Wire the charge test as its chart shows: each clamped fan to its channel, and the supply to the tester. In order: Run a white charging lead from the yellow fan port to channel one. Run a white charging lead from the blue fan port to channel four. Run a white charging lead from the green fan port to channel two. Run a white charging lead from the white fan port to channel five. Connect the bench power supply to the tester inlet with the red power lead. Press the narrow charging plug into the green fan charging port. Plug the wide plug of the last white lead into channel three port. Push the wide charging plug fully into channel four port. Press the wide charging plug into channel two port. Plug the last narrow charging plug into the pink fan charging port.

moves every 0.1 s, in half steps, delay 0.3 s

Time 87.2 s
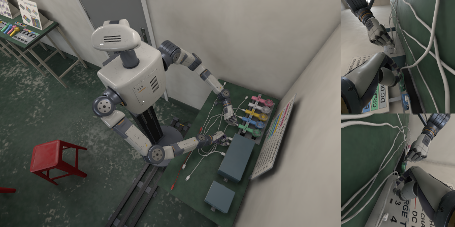C559 R565789357574557465545496589002t515536624i517560625m506545562r490543555l478542550e457719320 L587789392569553451551512585000t513464624i517443625m506455562r490457556l478458551e518727487

hold
Rt510529487i504472486 Lt508471487i504528486
hold
hold
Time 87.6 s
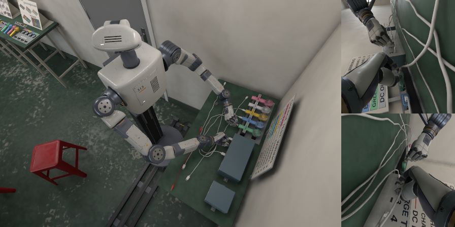C559 R567789356574557464545497589001t508536623i517559625m506545562r490543555l478542550e458719321 L588789392569553451551512585000t512463624i517442625m506455562r490457556l478458551e519727486

R503500499t509531486i505471486 L509502492494494505500t509470486i505529485
R497500501t509532485i505470485 L511502491489490507500t509469485i505529484
R492498506 L513502492
R487500508t509526490i504476489 L515502492i506529485
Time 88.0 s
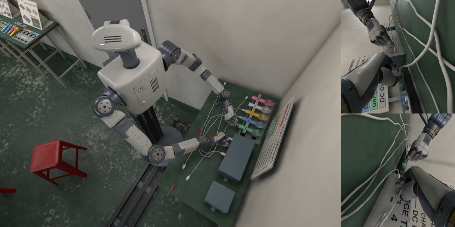C559 R567789356574557464546497589001t509536623i516559625m506545562r490543555l478542550e458719321 L588789392569553451551512585000t512463624i517442625m506455562r490457556l478458551e519727486

R484500510503502499500t509517495i501484494 L515504492
R484502510504504499500t509515496i501487495 L515504492500500500500
L514504494
R499502502
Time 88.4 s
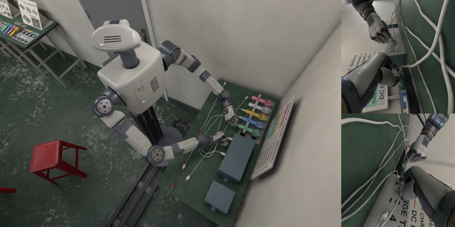C559 R565788357574557464546497589001t507536623i516558625m506545562r490543555l478542550e456719319 L589789391569553451548517586000t515464624i516443624m506455562r490457556l478458551e517729485

R503502499
hold
hold
Lt505468484
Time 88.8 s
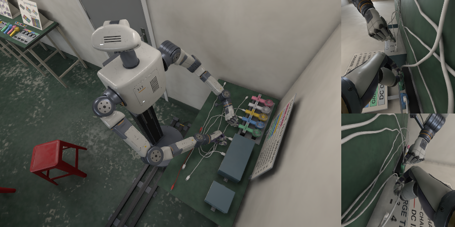C559 R563788359574557464547495588003t511534624i516559625m506545562r490543555l478542550e455720318 L589789391569553451548517586000t515464624i516443624m506455562r490457556l478458551e517728485

hold
R505504497
R507506498
hold
hold
